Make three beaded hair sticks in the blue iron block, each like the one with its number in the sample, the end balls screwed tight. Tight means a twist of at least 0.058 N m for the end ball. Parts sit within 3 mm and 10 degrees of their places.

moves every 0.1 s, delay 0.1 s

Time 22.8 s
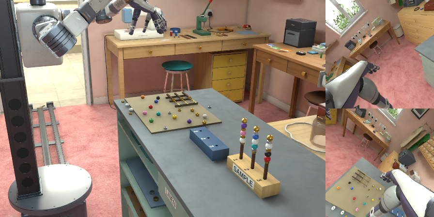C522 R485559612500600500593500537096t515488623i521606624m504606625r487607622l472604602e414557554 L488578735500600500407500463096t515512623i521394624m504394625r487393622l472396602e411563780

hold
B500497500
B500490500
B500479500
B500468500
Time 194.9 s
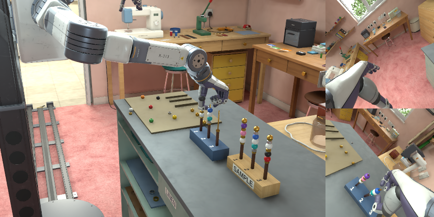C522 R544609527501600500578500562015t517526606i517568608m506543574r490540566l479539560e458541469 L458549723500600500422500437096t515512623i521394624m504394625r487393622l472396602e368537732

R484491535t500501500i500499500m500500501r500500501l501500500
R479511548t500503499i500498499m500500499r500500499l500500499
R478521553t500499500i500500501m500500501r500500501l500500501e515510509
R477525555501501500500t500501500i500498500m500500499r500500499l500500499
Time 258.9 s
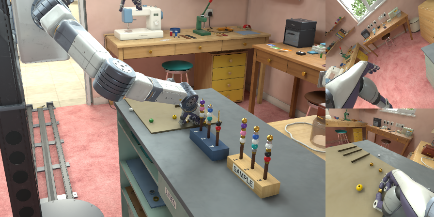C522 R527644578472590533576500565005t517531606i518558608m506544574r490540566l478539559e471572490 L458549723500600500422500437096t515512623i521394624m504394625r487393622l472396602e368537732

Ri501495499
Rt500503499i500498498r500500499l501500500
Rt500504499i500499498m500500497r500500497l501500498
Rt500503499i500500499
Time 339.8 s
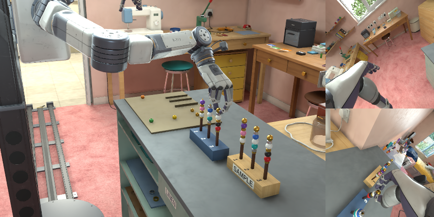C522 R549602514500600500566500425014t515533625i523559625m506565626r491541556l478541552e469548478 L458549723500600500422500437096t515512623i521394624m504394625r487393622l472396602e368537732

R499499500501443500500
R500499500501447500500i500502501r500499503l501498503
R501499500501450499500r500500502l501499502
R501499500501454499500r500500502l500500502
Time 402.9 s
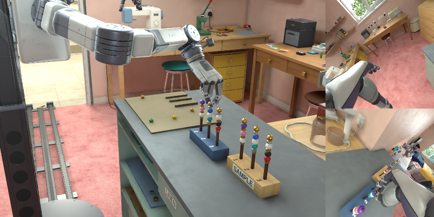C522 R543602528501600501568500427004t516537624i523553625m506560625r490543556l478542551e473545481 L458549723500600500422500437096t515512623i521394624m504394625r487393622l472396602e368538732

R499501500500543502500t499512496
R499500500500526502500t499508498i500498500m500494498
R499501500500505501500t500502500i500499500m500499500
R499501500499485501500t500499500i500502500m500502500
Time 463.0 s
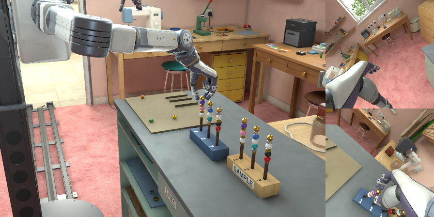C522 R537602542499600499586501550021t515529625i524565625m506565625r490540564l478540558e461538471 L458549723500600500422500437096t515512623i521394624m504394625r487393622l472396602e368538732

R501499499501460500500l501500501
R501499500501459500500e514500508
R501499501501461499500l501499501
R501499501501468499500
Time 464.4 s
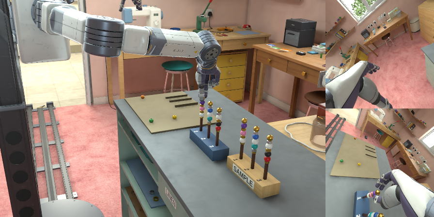C522 R538602542500600500518500598018t515530625i524563626m506563625r490540566l479539560e468539476 L458549723500600500422500437096t515512623i521394624m504394625r487393622l472396602e368538732

Rt500505500i500494500m500496500
hold
Rt500505500i500494500m500495500
Rt500503499i499498499m500499500
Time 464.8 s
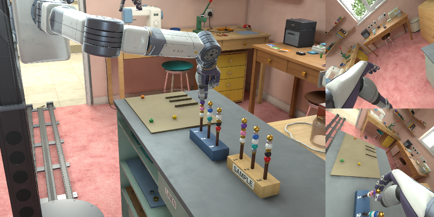C522 R538602541500600500518500598010t515534625i524559626m506560625r490540566l479539560e468539476 L458549723500600500422500437096t515512623i521394624m504394625r487393622l472396602e368538732

Rt501510496i499496498m500497498r500500499l500501498
Rt502516494i498493497m499494497r500500497l500500497
R501500500t502518494i498491497m499493497
Rm499492497r500500497l501500497
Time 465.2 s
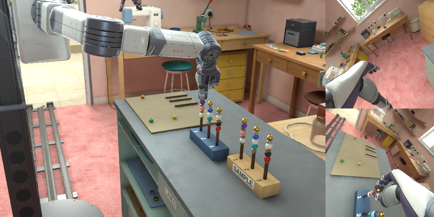C522 R538602541500600500518500598007t515536624i524558625m506560625r490540564l479539558e468539476 L458549723500600500422500437096t515512623i521394624m504394625r487393622l472396602e368538732

Rt501515495r500500497
Rl501501498
Rr500500497l500500498
hold
Rr500501497l500500498
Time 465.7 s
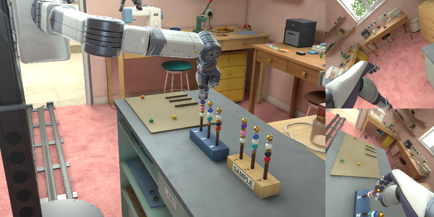C522 R538602541500600500518500598007t515537624i524558626m505560625r491540560l479540554e468539476 L458549723500600500422500437096t515512623i521394624m504394625r487393622l472396602e368538732

R499500500500502500500
R499500501500505500500
R498500501500509500500m500492496r499501498l500501499
R498500501500515500500
R499500501500523500500
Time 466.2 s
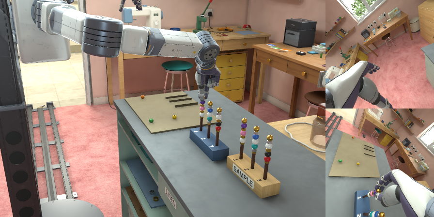C522 R537602542500600500524500597007t515537624i524558626m505560625r490541557l479540552e467539475 L458549723500600500422500437096t515512623i521394624m504394625r487393622l472396602e368538732

R499500501500531500500r500502499l500501499
R499500500500537500500
R500500501500539500500
R500500501500537500500
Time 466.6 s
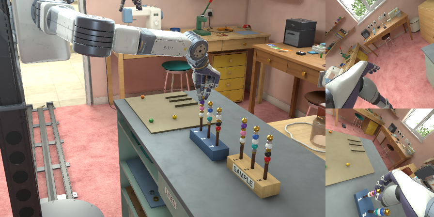C522 R537602542500600500557500582007t514537624i524558626m506560625r490543556l478541551e462538472 L458549723500600500422500437096t515512623i521394624m504394625r487393622l472396602e368538732

R501499501500528500500
R500500500501520500500
R501500500500515500500
R500500500500514500500
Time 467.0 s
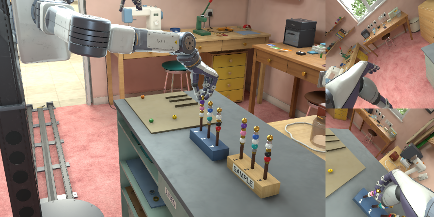C522 R537602542500600500584500555007t514537624i524557625m506560625r490543556l478541551e460538471 L458549723500600500422500437096t515512623i521394624m504394625r487393622l472396602e368538732

R500500500500513500500
R500500500500517500500
R500500500500526500500e509498504
R501500500500535500500t505515495
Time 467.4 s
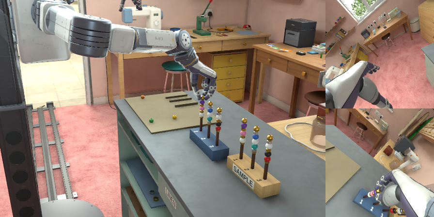C522 R537602542500600500592500538006t513537624i524557625m506560625r490543556l478541551e461538471 L458549723500600500422500437096t515512623i521394624m504394625r487393622l472396602e368538732

R501500501500540500500
R501500501500541500500
R500500501500542500500
R501500501500542500500
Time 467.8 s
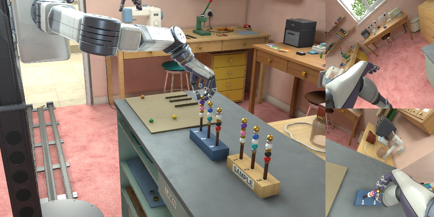C522 R537602542500600500600500491006t513537624i524557625m506560625r490543556l478541551e467538475 L458549723500600500422500437096t515512623i521394624m504394625r487393622l472396602e368537732

R501500500500542500500e529502525
R501500500500539500500
R500500500499533500500
R500500500499528501500
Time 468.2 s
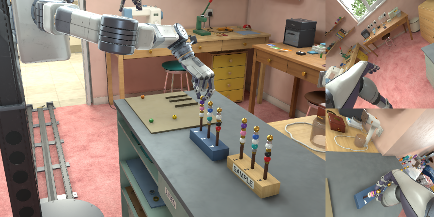C522 R537602543501600501581500442006t513537624i524556625m506560625r490543556l478541551e477540485 L458549723500600500422500437096t515512623i521394624m504394625r487393622l472396602e368537732

R500500499500524501500
R500500499500521500500
R500500500500516500500t507515495i499495498m500489496
R500500500500512500500
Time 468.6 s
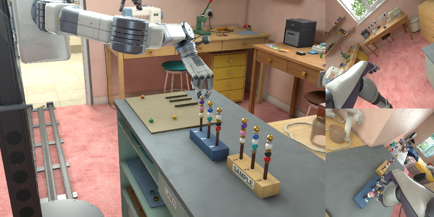C522 R538602543500600500560500420005t512537624i523555625m506561625r490543556l478541551e483541491 L458549723500600500422500437096t515512623i521394624m504394625r487393622l472396602e368537732

R500500500500509500500e505497506
R500501499500508500500
R500500500500507500500
R500500499500510501500t508515495m499489495
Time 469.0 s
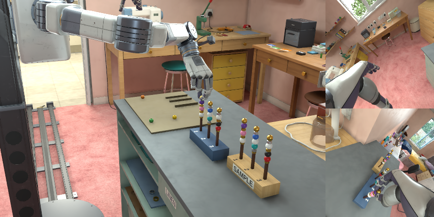C522 R538602543501600500546500411005t512537624i524554625m506561626r490543556l478541551e485541494 L458549723500600500422500437096t515512623i521394624m504394625r487393622l472396602e368538732

R500501500500517501500
R500501499500521500500
R500501500500516500500m500488495
R500500500500496500500t499510496i499497499
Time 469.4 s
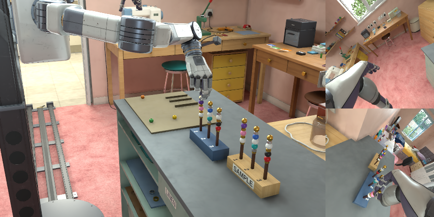C522 R538602543500600500532500405003t518538624i523552624m505561625r490543556l478541551e487542498 L458549723500600500422500437096t515512623i521394624m504394625r487393622l472396602e368538732

Rt496511496m500495498
Ri499494498m500496498
Rt497511496
hold
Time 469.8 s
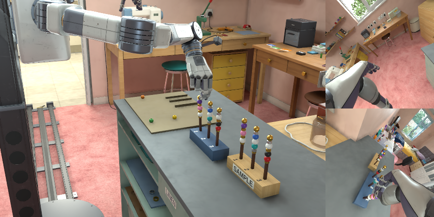C522 R538602542500600500531500405000t520544622i523554624m506554623r490543556l478541551e487542497 L458549722500600500422500437096t515512623i521394624m504394625r487393622l472396602e368538732

hold
R499500501500493500500
R499500501500486500500
R498500500500484500500m500496499
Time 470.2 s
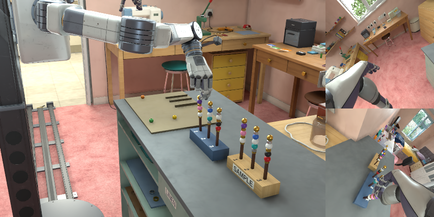C522 R538602543500600500533500406000t519544622i524554625m506554623r490543556l478541551e487542497 L458549723500600500422500437096t515512623i521394624m504394625r487393622l472396602e368538732

R498500500500486500500
R498500500500491500500t497503498i499498499m500501500r500499502l500499501
Rt496492501i500506500m500508501r500498506l501498505
Rt496484502i501511501m500512502r500499506
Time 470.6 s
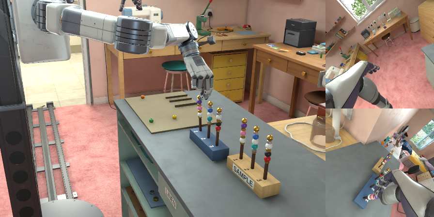C522 R538602543500600500549500413000t520544622i524554625m506553623r490543556l478541551e485541494 L458549723500600500422500437096t515512623i521394624m504394625r487393622l472396602e368538732

Rt495482503i501510501m500511502r500499504
R498499501t494480503i500507501r500500502l500500502
Rt494484502r500500502l500500502
Rt498495500r500500502
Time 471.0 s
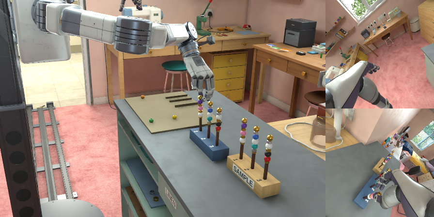C522 R538602542500600500549500413018t518532624i524565626m506565625r490541562l479539556e484541493 L458549723500600500422500437096t515512623i521394624m504394625r487393622l472396602e368538732

Rt500502500r500500502l500500502
Rt501505500r500500502
Rt501504500l500500502
R500500500r500499501
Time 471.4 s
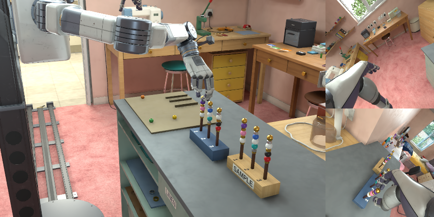C522 R538602543500600500550500413026t514525625i524566626m506566625r490541565l478539558e484541493 L458549723500600500422500437096t515512623i521394624m504394625r487393622l472396602e368538732

Rr500499501
hold
R500500500500496500500t500502500i500499500m500498500
R500500500500488500500
R500500500500476500500
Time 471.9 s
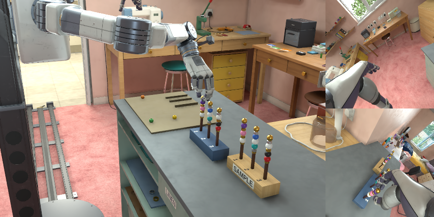C522 R538602543500600500551500414023t515528625i524566626m506566625r490540566l478539560e484541493 L458549723500600500422500437096t515512623i521394624m504394625r487393622l472396602e368538732

R500500499500464500500e479493475
R500500499501456500500
R499500500501452500500
R499500500500457500500
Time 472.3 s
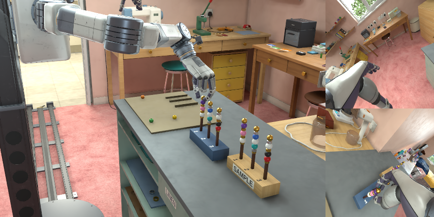C522 R538602543500600500581500442021t515529625i524565626m506565625r490540566l478539560e478539485 L458549723500600500422500437096t515512623i521394624m504394625r487393622l472396602e368537732

R500499500500466499500
R501499500501478499500
hold
hold
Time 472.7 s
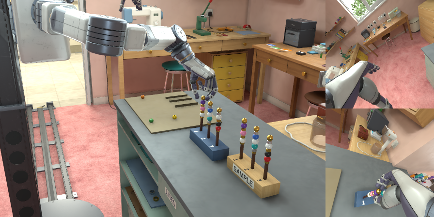C522 R538602543500600500598500482021t515529625i524565626m506565625r490540566l478539560e469539477 L458549723500600500422500437096t515512623i521394624m504394625r487393622l472396602e368537732

R500500500500500500500
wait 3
R501500499t500503499i500497499m500499499
R502501497t501508498i500495499m500497499r500500498l501500498
Rt500505500i500494500m500496500r499500500l501500500
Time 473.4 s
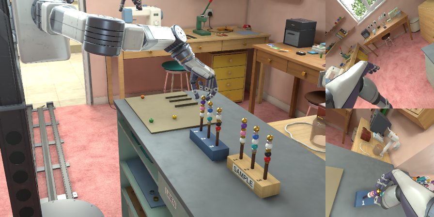C522 R538602542500600500599500487020t515530625i524565626m506564625r490540566l478539560e468539476 L458549723500600500422500437096t515512623i521394624m504394625r487393622l472396602e368537732

Rr500500501
Rt499496501i500496500m500497501r500500501
Rt500497500i500499500m500496500
Rm500495500
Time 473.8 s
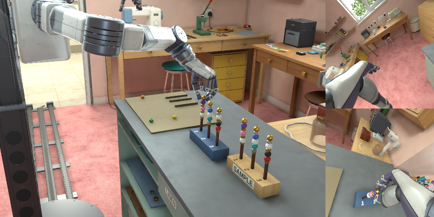C522 R538602542500600500599500487011t515533625i524559626m506560625r490540566l479539560e468539476 L458549723500600500422500437096t515512623i521394624m504394625r487393622l472396602e368537732

Rm500495500
Rm500495500
Rt500506499i500497499m500499499
Rt501511497i499495498m500498498r500500497l500500498
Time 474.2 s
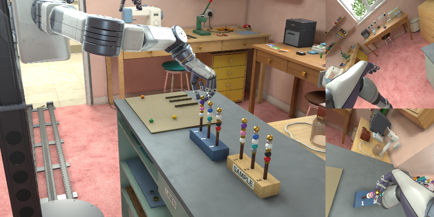C522 R538602542500600500599500487012t515530625i524559626m506556626r490540566l479539560e468539476 L458549723500600500422500437096t515512623i521394624m504394625r487393622l472396602e368537732

Rm500499498
Rt500508498m500496498r500500497l501500497
Rt500509498i499496499m500495498r500500497l501500497
Rt500510497i499495498m500494497r500500497
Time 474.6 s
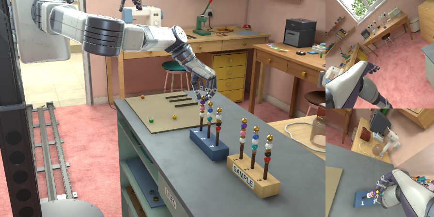C522 R538602542500600500599500487008t516533624i524557625m506557625r490540563l479539558e468539476 L458549723500600500422500437096t515512623i521394624m504394625r487393622l472396602e368537732

Rr500500497l500500498
Rt500511497i499494498m500494497r500500497l500500498
Rl500500498
R499500500500502500500
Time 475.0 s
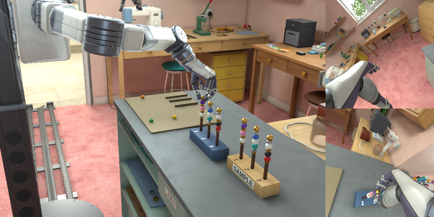C522 R538602542500600500599500487008t515533624i524557625m506556625r490540560l479539554e468539476 L458549723500600500422500437096t515512623i521394624m504394625r487393622l472396602e368537732

R498500500500505500500r500501498l500501498
R498500501500510500500
R498500502500515500500
R498500502500519500500i499495499r499501499l500501499
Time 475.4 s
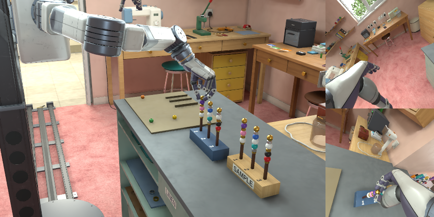C522 R538602542500600500598500481008t515533624i524556625m507556625r490541557l479540552e469539477 L458549723500600500422500437096t515512623i521394624m504394625r487393622l472396602e368537732

R499500501500520500500
R500500500500519500500e514499512
R500500500500518500500t502511496m499493497r500502499l500501499
R500500500500518500500
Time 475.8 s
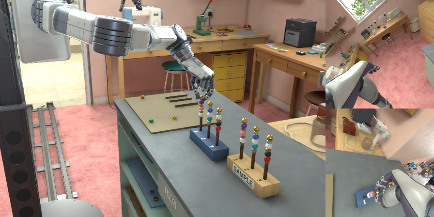C522 R537602542500600501590500457008t513533624i524556625m507557625r490541557l478541551e473540481 L458549723500600500422500437096t515512623i521394624m504394625r487393622l472396602e368538732

R499500501500518501500t504511497
R500500501499519501500
R500500501499519501500
R500500501500516500500t505513496i499495498m499492496
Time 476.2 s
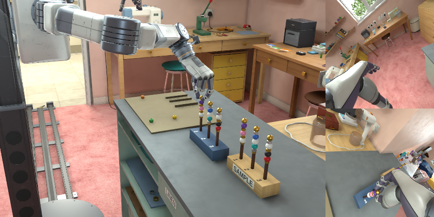C522 R537602542500600501578500437007t513534624i524556625m506557625r490543556l478542551e478540486 L458549723500600500422500437096t515512623i521394624m504394625r487393622l472396602e368538732

R499500500500512500500t506514496m499491496
R499500500500508500500t506516495i498494497m500490495
R500500500500506500500i498493497
R500500500500506500500
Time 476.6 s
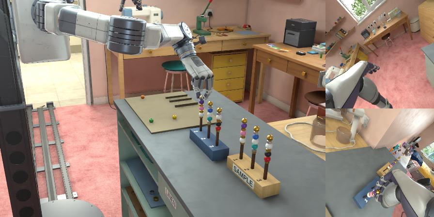C522 R537602542500600500566500425006t513535624i524556625m506557625r490543556l478542551e481541489 L458549723500600500422500437096t515512623i521394624m504394625r487393622l472396602e368538732

R500500500500506500500t506515495
R500500500500509500500
R500501500500513500500e508499510
R500500500500499500500
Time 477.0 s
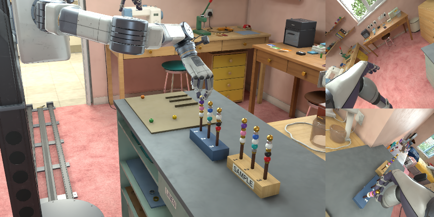C522 R537602542500600500561500421006t513535624i524556625m507557625r490543556l478542551e482541491 L458549723500600500422500437096t515512623i521394624m504394625r487393622l472396602e368538732

hold
hold
hold
Rt507515495m499490495
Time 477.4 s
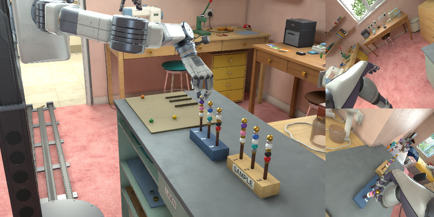C522 R537602542500600500560500420006t514535624i524556625m507557625r490543556l478542551e482540491 L458549723500600500422500437096t515512623i521394624m504394625r487393622l472396602e368538732

R500500500500499500500
R500500500500494500500
R500500500500488500500
R500500500500485500500
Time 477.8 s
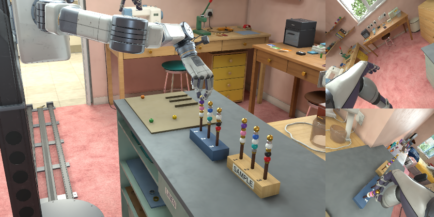C522 R537602542500600501562500422006t514535624i524556625m507557625r490543556l478542551e482540490 L458549723500600500422500437096t515512623i521394624m504394625r487393622l472396602e368538732

R500500500500486500500t505512496i498494498m499492496
R500500500500492500500t501504499i499497499m500497499
Rt499499500i500500499m500501500
Rt499497500i500502500m500504500
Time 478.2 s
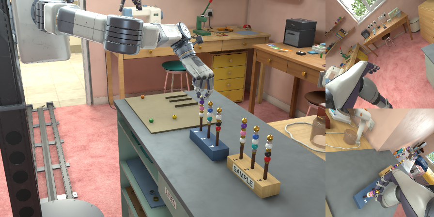C522 R537602542500600501575501433007t516535624i524557625m506556625r490543556l478542551e479540487 L458549723500600500422500437096t515512623i521394624m504394625r487393622l472396602e368538732

R500501500500500500500t499495500i500504500m500505500
Rt500492500i500509500m500510500r500499502l500499501
Rt500495500i500508500r500498506l501498505
Rt500498500i500505500m500504500r500499505l500498504
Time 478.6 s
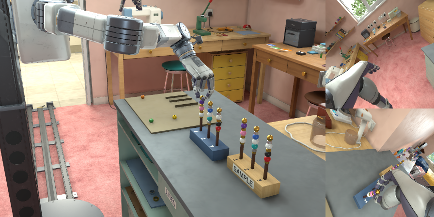C522 R537602542500600500575501434018t515529624i524562625m506562625r490543556l478542551e479540487 L458549723500600500422500437096t515512623i521394624m504394625r487393622l472396602e368538732

Rr500499503l501498506
Rr500498504
Rl501499504
Rr500499503
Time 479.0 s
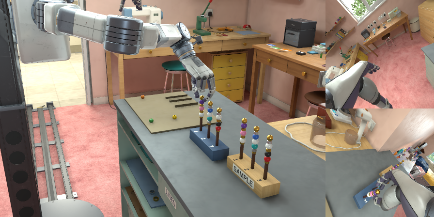C522 R537602542500600500575500434024t515527624i524567625m506567625r490540562l479539557e479540487 L458549723500600500422500437096t515512623i521394624m504394625r487393622l472396602e368538732

Rr500500502
hold
R500499500500496500500t500501500i499500500r500501501
R500500500500489500500t501507498i499497499m500497499r500501499l500501499
R500500500500476500500t500502500i500499500m500499500r500501500l500501500
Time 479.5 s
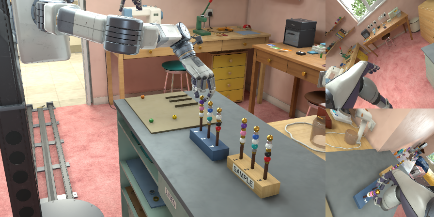C522 R537602542500600500576500435024t515527624i524567625m506566625r490540566l479539559e479540486 L458549723500600500422500437096t515512623i521394624m504394625r487393622l472396602e368538732

R499500500500459500500t501506499i500497500m500497499r500500499l500500499
R499499500500452499500t501510497i499495499m500495498r500500497l500500497
R499499499500459499500t500499500i499500500m500499500r500500501l500500501
R500500500500474499500t499494502i500502501m500502502
